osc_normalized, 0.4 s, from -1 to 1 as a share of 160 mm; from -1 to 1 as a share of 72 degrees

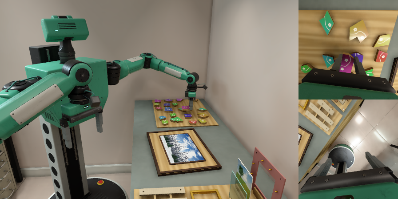R 447 -224 293, 0 -1 -100, 0 -100 1, 110. L 384 691 71, 0 0 -100, 49 -87 -1, 38. Base. Camera 981 -581 638, -57 75 -35, 80 60 -1

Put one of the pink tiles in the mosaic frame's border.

[0.000, 0.000, 0.000, 0.000, 0.000, 0.000, -1.00, 0.222, -0.660, -0.003, -0.002, -0.001, 0.038, 0.49, 0.000, 0.000, 0.000]
